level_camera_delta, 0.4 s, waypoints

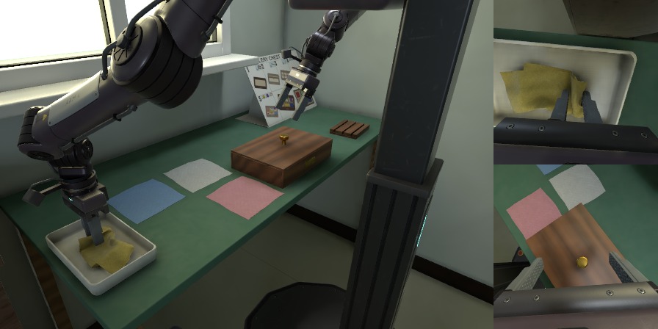R 123 298 962, -44 88 -15, -32 0 95, 110. L -340 464 568, 3 100 -3, -76 4 65, 22. Base. Camera 482, 0 45 89, 100 0 0

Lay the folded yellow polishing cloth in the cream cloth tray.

R500500500 L504501497500500500493 B500500500
